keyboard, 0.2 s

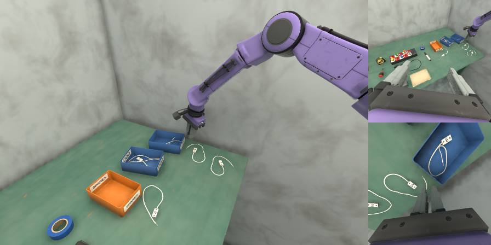R 33 468 687, -12 98 18, -61 -22 76, 13. L 40 138 -57, -53 52 67, 84 19 51, 94. Camera 540, 0 51 86, 100 0 0

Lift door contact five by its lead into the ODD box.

R> f11 w1 k4 l2
